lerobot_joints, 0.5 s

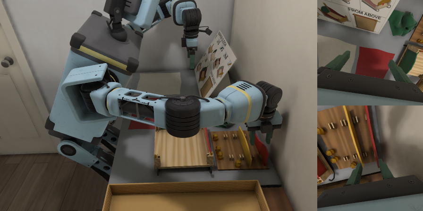R joints 127 37 -103 69 -84 81 122, 648 -303 872, 7 -1 -100, 100 -2 7, 46. L joints 145 35 -95 112 112 -91 76, 437 130 1010, -1 1 -100, -1 -100 -1, 110. Torso joints 353. Base. Camera 318 -961 1527, -4 81 -58, 100 0 -7
{"right_j1.pos": 127.3, "right_j2.pos": 37.3, "right_j3.pos": -102.8, "right_j4.pos": 68.6, "right_j5.pos": -84.1, "right_j6.pos": 80.5, "right_j7.pos": 121.6, "right_grip.pos": 42, "left_j1.pos": 145.3, "left_j2.pos": 35.2, "left_j3.pos": -95.1, "left_j4.pos": 112.0, "left_j5.pos": 112.1, "left_j6.pos": -91.4, "left_j7.pos": 75.6, "left_grip.pos": 100, "t1.pos": 353.4, "forward.pos": 0.0, "left.pos": 0.0, "turn_left.pos": 0.0}

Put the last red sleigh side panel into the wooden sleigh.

{"right_j1.pos": 126.3, "right_j2.pos": 36.7, "right_j3.pos": -102.8, "right_j4.pos": 66.1, "right_j5.pos": -84.2, "right_j6.pos": 79.9, "right_j7.pos": 119.4, "right_grip.pos": 42, "left_j1.pos": 145.3, "left_j2.pos": 35.2, "left_j3.pos": -95.1, "left_j4.pos": 112.0, "left_j5.pos": 112.1, "left_j6.pos": -91.5, "left_j7.pos": 75.6, "left_grip.pos": 100, "t1.pos": 353.4, "forward.pos": 0.0, "left.pos": 0.0, "turn_left.pos": 0.0}
